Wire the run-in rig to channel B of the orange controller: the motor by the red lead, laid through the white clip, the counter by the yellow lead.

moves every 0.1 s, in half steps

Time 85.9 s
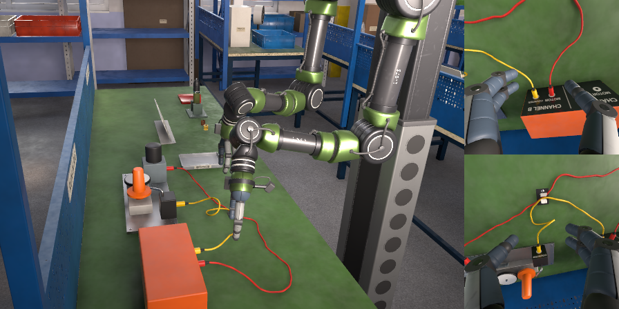C524 R499651566493598482528485405075t500454645i512545646m488546646e568606620 L507657489494600500499500400075t500546646i512455647m488455647e597606518

done
